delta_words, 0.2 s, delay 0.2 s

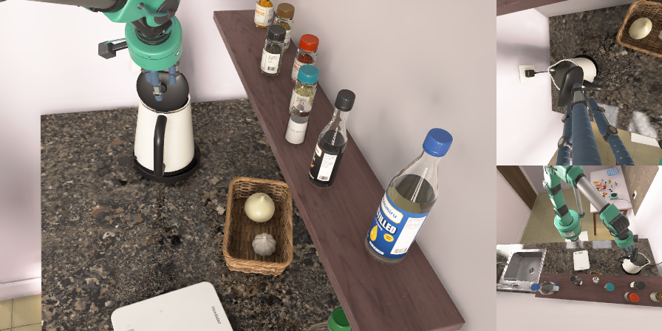R -113 657 900, 0 90 44, 86 22 -45, 40. Camera 978, 8 70 71, 99 -11 0

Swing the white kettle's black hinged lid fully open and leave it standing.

R right 1 up 64 near 4 open 40
